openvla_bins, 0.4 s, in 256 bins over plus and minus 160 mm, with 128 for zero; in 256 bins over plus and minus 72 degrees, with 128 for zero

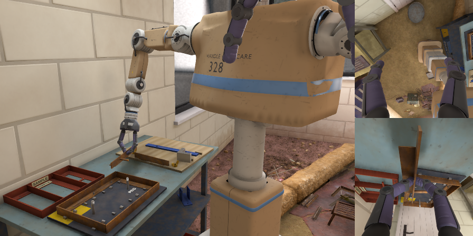R -228 152 1193, -11 99 -9, 94 7 -32, 0, tips 0 -6 145, 0 7 146. L 116 -72 289, 1 97 25, -64 -18 75, 126, tips 0 75 146, 0 -74 147. Base. Camera 1391, -1 -97 -25

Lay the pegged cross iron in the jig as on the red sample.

122 135 102 128 100 120 0 128 128 128 128 128 128 128 128 128 128 128 128 255 128 128 128 128 128 128 128 128 128
